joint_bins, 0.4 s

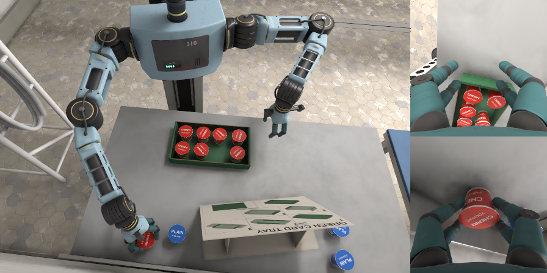R joints 81 25 -102 45 -80 53 78, 677 -214 894, 29 17 -94, -50 87 0, 41, tips 18 -29 131, 19 29 131, -19 31 131, -19 -30 131. L joints 98 91 -106 132 -95 84 42, 340 330 976, -1 -1 -100, 100 0 -1, 63, tips 19 40 131, 19 -40 131, -19 -40 131, -19 39 131. Torso joints 746. Base. Camera 799 -27 1799, -48 8 -87, 16 99 1

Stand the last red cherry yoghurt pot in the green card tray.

128 128 128 128 128 128 128 55 128 132 127 128 124 127 128 119 126 128 137 126 128 128 128 128 128 128 128 146 128 128 128 128 128 128 128 128 128 128 128 128 128 128 128 128
